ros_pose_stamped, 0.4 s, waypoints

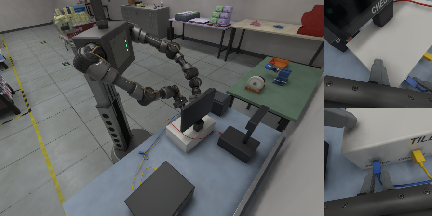R 569 -7 46, 57 -44 -69, -61 -79 0, 17. L 661 -39 117, 23 -69 -69, -93 5 -36, 0. Base. Camera 614 -864 871, -20 72 -67, 97 22 -6
right_pose: {position: {x: 0.5685, y: -0.0071, z: 0.0458}, orientation: {x: 0.870, y: -0.296, z: 0.373, w: 0.128}}
right_gripper: {position: 0.0166}
left_pose: {position: {x: 0.6609, y: -0.0393, z: 0.1173}, orientation: {x: 0.579, y: -0.712, z: 0.370, w: 0.142}}
left_gripper: {position: 0.0000}
base: {forward: 0.0000, left: 0.0000, turn_left: 0.000}

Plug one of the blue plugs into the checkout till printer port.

right_pose: {position: {x: 0.5809, y: -0.0160, z: 0.0447}, orientation: {x: 0.869, y: -0.297, z: 0.375, w: 0.130}}
right_gripper: {position: 0.0000}
left_pose: {position: {x: 0.6612, y: -0.0404, z: 0.1062}, orientation: {x: 0.582, y: -0.714, z: 0.363, w: 0.141}}
base: {forward: 0.0001, left: 0.0000, turn_left: 0.000}
